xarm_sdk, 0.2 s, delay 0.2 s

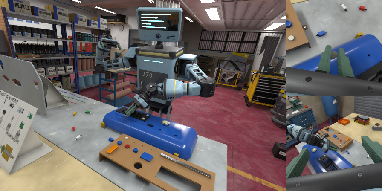R 345 -220 452, 57 77 -29, 81 -58 5, 110. L 509 60 88, 59 -43 -69, -59 -81 0, 15. Base. Camera 1153 510 479, -83 -46 -33, -50 86 8
right.set_servo_cartesian([344.7, -219.9, 451.5, 170.0, -72.7, 64.1])
right.set_gripper_position(850)
left.set_servo_cartesian([508.8, 60.2, 87.9, -179.9, -46.8, -36.3])
left.set_gripper_position(113)
base.move(0.0, 0.0, 0.0)

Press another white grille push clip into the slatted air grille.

right.set_servo_cartesian([344.8, -220.0, 451.5, 170.0, -72.7, 64.1])
left.set_servo_cartesian([440.6, -15.9, 88.2, -180.4, -46.3, -44.9])
left.set_gripper_position(0)
base.move(0.0, 0.2, 0.0)
